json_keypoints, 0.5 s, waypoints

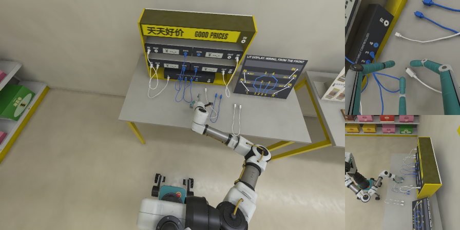R 761 -106 48, 78 0 -63, -63 0 -78, 42, tips 0 -27 199, 24 14 200, -24 14 199. Base. Camera 147 2 961, 45 7 -89, 14 -99 0
{"arm": {"points": [667.1, -105.6, 123.4, 780.2, -105.6, 72.5, 741.2, -105.6, 24.0], "thumb": [0.0, -27.3, 199.4], "index": [23.7, 14.0, 199.8], "middle": [-24.0, 13.9, 199.2]}, "base": [0.0, 0.0, 0.000]}

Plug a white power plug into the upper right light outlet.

{"arm": {"points": [660.6, -100.6, 109.7, 772.6, -100.5, 57.4, 735.2, -100.5, 11.2], "thumb": [0.0, -24.8, 199.4], "index": [21.2, 12.4, 199.8], "middle": [-21.9, 12.8, 199.2]}, "base": [-0.1, 0.1, 0.000]}
